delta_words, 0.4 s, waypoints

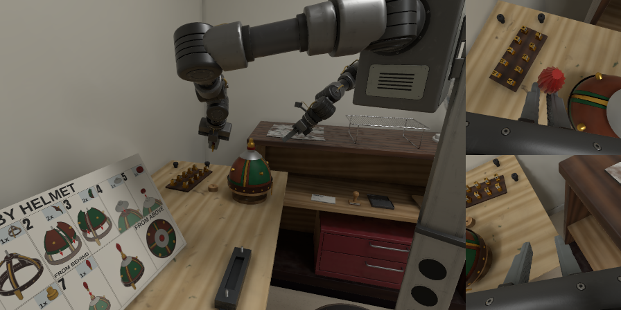R 248 338 1216, -61 72 33, 48 1 87, 34. L -70 316 1020, -11 81 57, 98 19 -8, 12. Base. Camera 524, 0 33 94, 100 -1 0

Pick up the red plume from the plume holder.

R right 0 L right 48 up 79 near 35 tipaway 3 ccw 15 tipright 3 close 12 B500500500
